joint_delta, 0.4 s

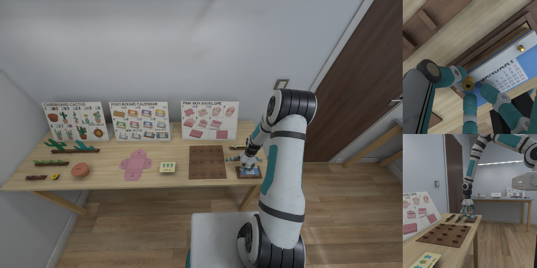R joints 14 48 112 0 20 169, 509 -109 47, 0 0 -100, -100 4 0, 25, tips 0 -20 147, 113 -36 129, 12 17 147, -12 17 146, -111 -36 130. Torso joints 797. Base. Camera 21 184 936, 66 -2 -75, -3 -100 0

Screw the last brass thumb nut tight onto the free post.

R508480497499523477501t500500500i500500500m500500500r500500500l499499499 B500500500
